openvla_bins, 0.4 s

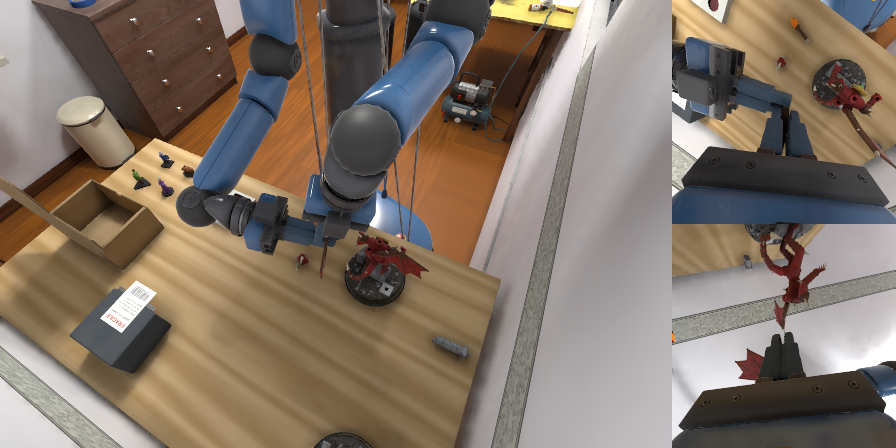R -27 23 580, 97 24 -3, 22 -83 52, 5. L -16 18 547, -22 49 85, 97 20 13, 12. Base. Camera 687, -4 -56 -83

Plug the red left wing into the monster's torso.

128 128 128 128 128 128 62 128 128 128 128 128 128 0 128 128 128
